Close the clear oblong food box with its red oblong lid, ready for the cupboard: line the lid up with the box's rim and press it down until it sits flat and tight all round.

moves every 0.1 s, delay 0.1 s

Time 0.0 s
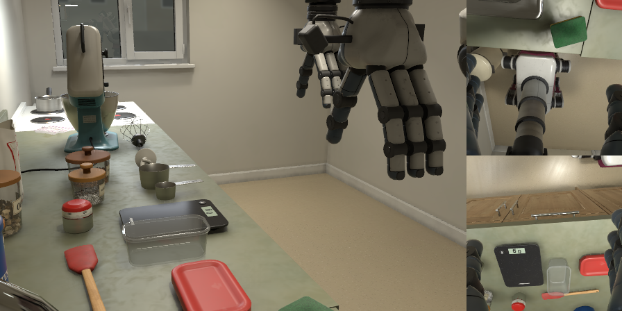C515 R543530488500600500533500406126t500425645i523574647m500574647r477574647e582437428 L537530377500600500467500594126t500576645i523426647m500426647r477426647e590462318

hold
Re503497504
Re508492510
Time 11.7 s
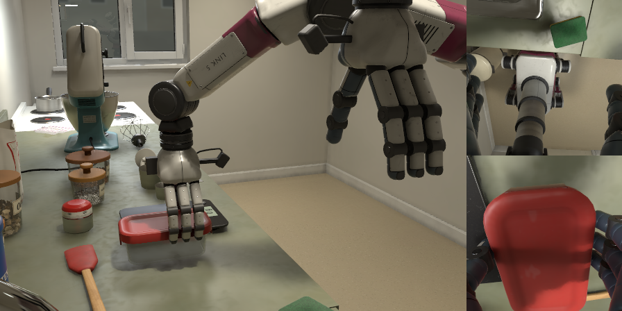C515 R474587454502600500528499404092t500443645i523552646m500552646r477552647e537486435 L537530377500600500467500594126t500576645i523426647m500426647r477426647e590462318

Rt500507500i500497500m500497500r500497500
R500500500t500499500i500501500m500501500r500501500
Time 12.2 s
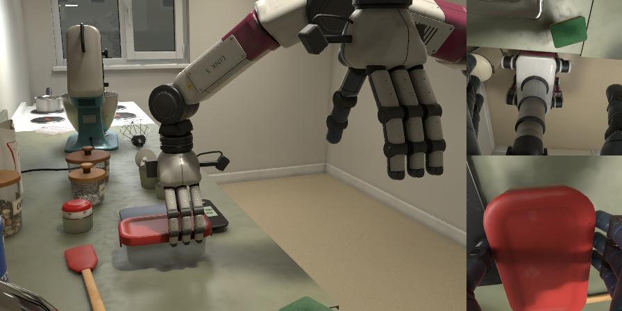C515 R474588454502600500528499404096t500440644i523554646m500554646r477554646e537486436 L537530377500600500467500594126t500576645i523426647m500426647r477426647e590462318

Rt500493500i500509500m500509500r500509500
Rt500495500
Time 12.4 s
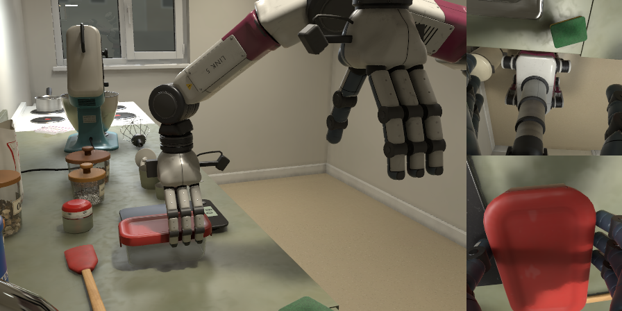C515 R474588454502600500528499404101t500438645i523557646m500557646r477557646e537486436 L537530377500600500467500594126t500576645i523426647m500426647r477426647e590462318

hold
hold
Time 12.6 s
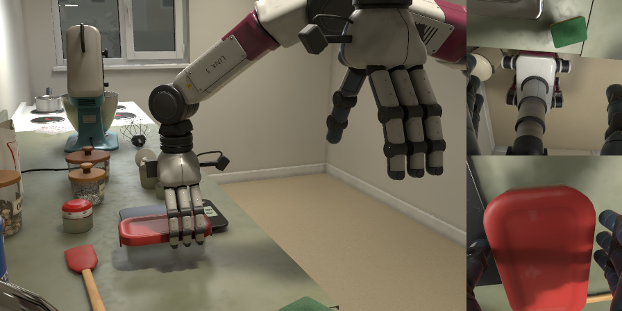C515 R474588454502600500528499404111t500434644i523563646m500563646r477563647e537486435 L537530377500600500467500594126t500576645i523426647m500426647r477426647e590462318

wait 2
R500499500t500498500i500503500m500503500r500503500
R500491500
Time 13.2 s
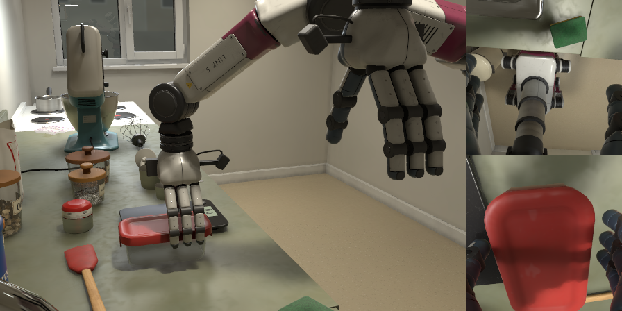C515 R474586454502600500528499404115t500433644i523565646m500565646r477566646e537485435 L537530377500600500467500594126t500576645i523426647m500426647r477426647e590462318

R503462499500500501500i500502500m500502500r500502500e510473498
R508460497t500496501i500505500m500505500r500505500e515468495
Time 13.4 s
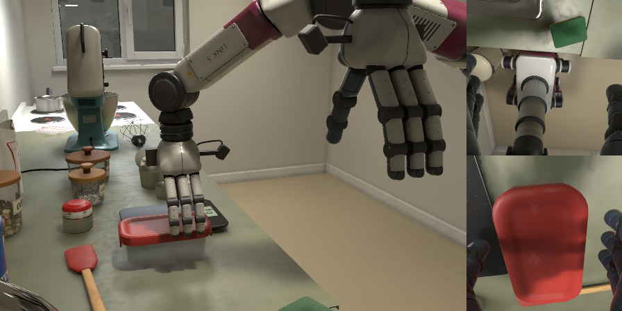C515 R474580454502600500528499404118t500432644i523567646m500567646r477567646e539481435 L537530377500600500467500594126t500576645i523426647m500426647r477426647e590462318

R514462496500500501500i500502500m500502500r500502500e518467492
R520464495t500496500i500505500m500505500r500504500e521468490
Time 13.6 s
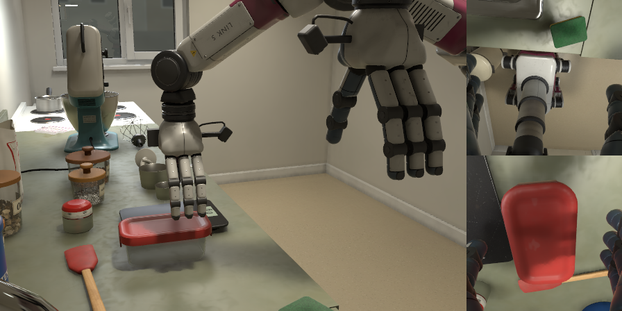C515 R476572454501600500528499404123t500429644i523569646m500569646r477570646e542474434 L537530377500600500467500594126t500576645i523426647m500426647r477426647e590462318

R522467494t500496500e523470489
R519474495t500497500
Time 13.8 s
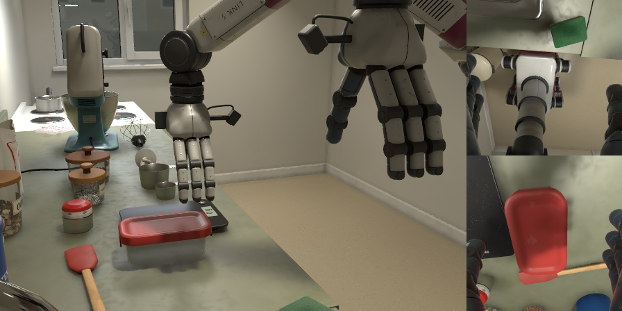C515 R480564453500600500528500404126t500427645i523572646m500572646r477572646e547467432 L537530377500600500467500594126t500576645i523426647m500426647r477426647e590462318

R514482496
R508491497
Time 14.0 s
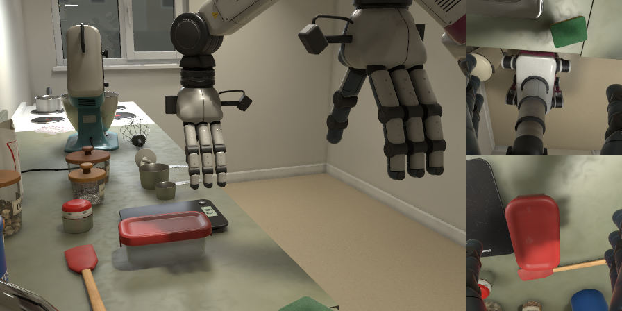C515 R484558452499600500528500404126t500424645i523575646m500575646r477574646e551462430 L538530377500600500467500594126t500576645i523426647m500426647r477426647e590462318

hold
hold
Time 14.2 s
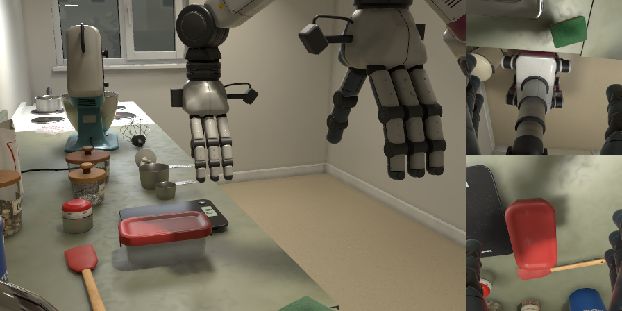C515 R486555451500600500528500404126t500424645i523575646m500575646r477574646e553460428 L538530377500600500467500594126t500576645i523426647m500426647r477426647e590462318

hold
hold
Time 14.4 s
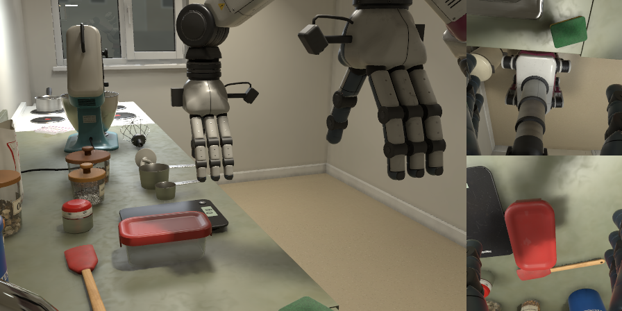C515 R487555451500600500528500404126t500424645i523575646m500575646r477574646e553460428 L537530377500600500467500594126t500576645i523426647m500426647r477426647e590462318

hold
hold
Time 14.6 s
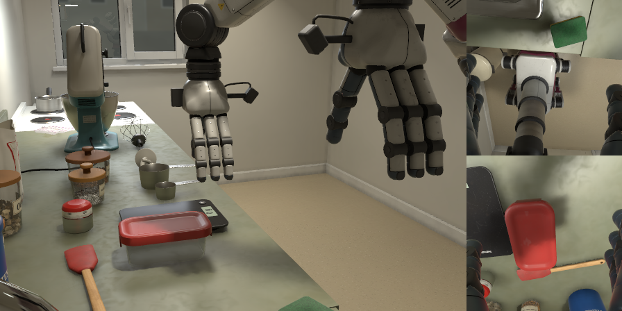C515 R487555451500600500528500404126t500424645i523575646m500575646r477574646e553460428 L537530377500600500467500594126t500576645i523426647m500426647r477426647e590462318

hold
hold
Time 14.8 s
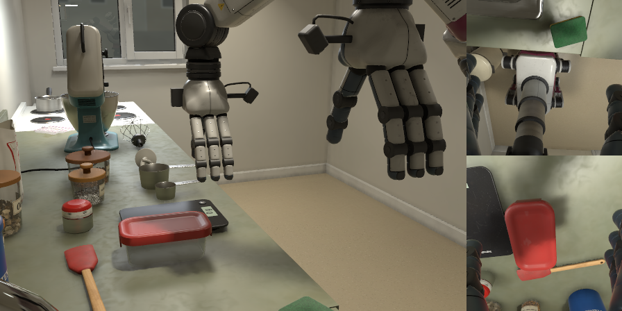C515 R486555451500600500528500404126t500424645i523575646m500575646r477574646e553460428 L537530377500600500467500594126t500576645i523426647m500426647r477426647e590462318

hold
hold
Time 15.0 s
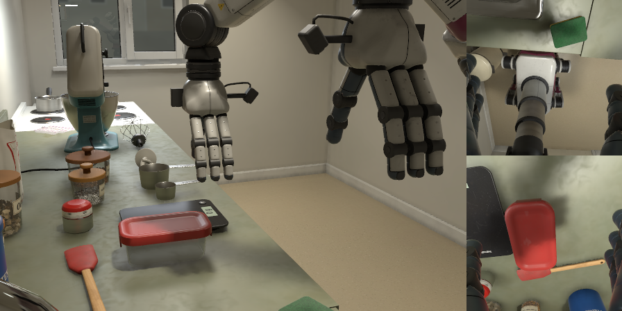C515 R486555451500600500528500404126t500424645i523575646m500575646r477574646e553460428 L537530377500600500467500594126t500576645i523426647m500426647r477426647e590462318

done
